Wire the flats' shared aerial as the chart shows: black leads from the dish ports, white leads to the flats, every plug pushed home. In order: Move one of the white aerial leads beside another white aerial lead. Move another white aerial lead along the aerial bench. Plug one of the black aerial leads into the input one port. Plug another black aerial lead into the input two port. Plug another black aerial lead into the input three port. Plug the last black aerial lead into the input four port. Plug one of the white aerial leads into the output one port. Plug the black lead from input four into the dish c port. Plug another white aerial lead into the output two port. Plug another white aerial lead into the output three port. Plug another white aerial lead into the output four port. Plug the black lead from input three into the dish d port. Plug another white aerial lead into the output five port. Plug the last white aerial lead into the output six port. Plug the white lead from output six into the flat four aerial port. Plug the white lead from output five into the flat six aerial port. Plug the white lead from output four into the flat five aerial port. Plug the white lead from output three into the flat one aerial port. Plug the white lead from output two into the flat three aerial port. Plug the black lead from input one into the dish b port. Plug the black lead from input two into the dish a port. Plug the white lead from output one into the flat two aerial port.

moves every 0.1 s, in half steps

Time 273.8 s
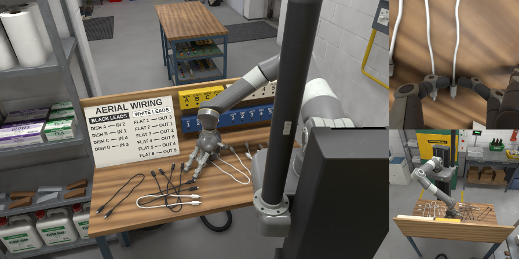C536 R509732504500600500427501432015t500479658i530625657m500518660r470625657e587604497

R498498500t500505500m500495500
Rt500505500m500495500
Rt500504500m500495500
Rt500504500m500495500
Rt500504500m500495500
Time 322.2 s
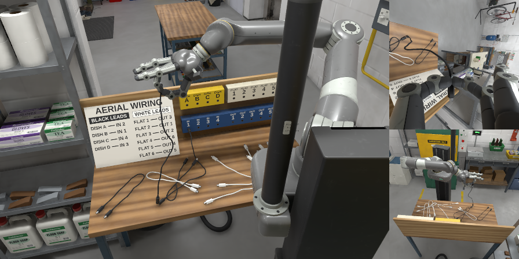C536 R467621471423560478442420484000t500484659i530601675m500504661r470595676e619587485

R541598563e540568508
R545594575e542570504
R548596576e539572500
R546596577
R545598573
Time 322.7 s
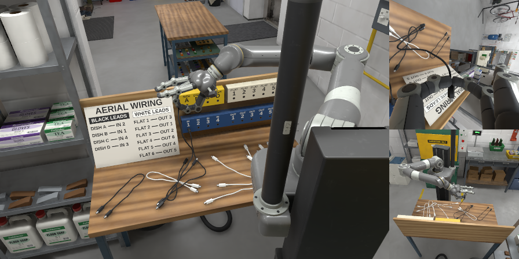C536 R479648491423560477443420484000t500484659i530601674m500504661r470595676e629608486

R542604567
R539606564
R537608562
R536608558502502500500e513572491
R533604553e510570490
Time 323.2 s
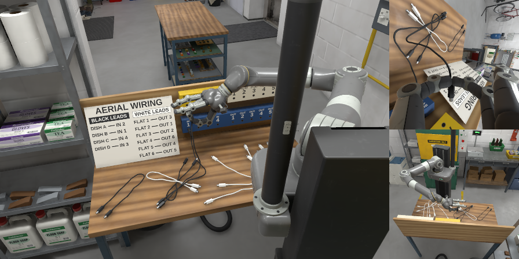C536 R490678508423559478443420484000t500484659i530601674m500504661r470595676e634627484

R529600545502504498500e504558491
R524596540504504497500
R522592538504504499500
R520590537
R513572536502504500500
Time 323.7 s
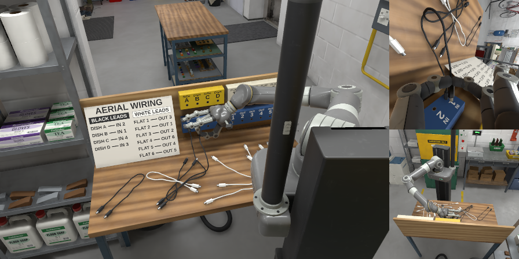C536 R497705520422560480442420484000t500484659i530601674m500504661r470595676e633643482

R504550540
R500532539
R495518538502502500500
R495506525
hold
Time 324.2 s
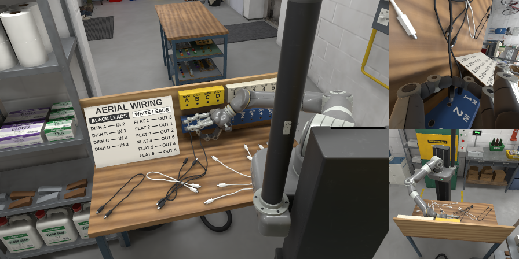C536 R497713530422560482442420484000t500484659i530601674m500504661r470595676e628648484

hold
hold
hold
R498502500500502500500
R493506507498510498500e501510496
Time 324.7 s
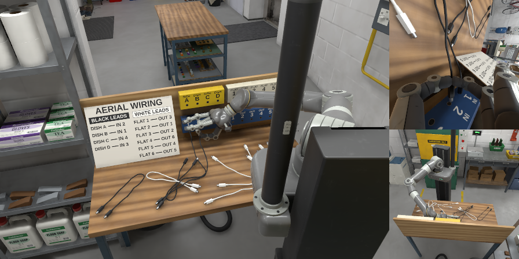C536 R497713530422560483442420484000t500484659i530601674m500504661r470595676e628648484

R486508513496518499500e501510496
R489506514498514500500
R494502511500506500500
R496502511
R498500511
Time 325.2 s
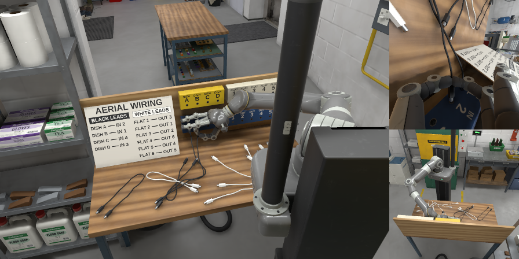C536 R495715534421560489440420491000t500484659i530601674m500504661r470595676e626649484

R504496509502502502500
R512490510506504501500
R517488513506506501500
R518488517504506501500
R514492522504504501500
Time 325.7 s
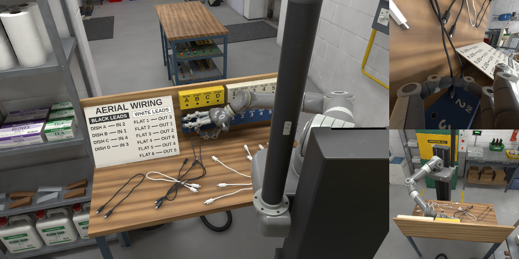C536 R497713534420560493441420491000t500484659i530601674m500504661r470595676e629648483

R511492524m500478483
R509492525
R507494527504502499500
hold
hold
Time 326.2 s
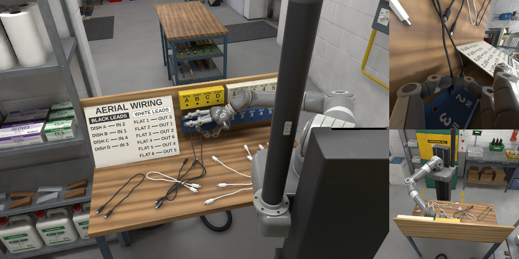C536 R498712536420560493441420490000t500484659i530601674m500504661r470595676e629647483

hold
hold
R505498513
R504498509
R505500507
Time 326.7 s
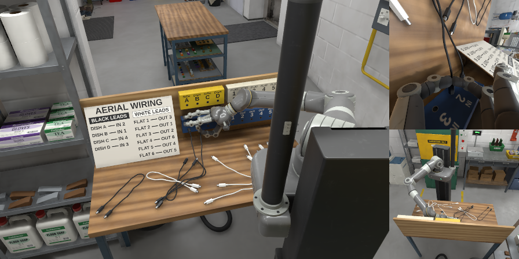C536 R498712536420560494441420490000t500484659i530601674m500504661r470595676e630647483

R505500505
hold
hold
hold
hold
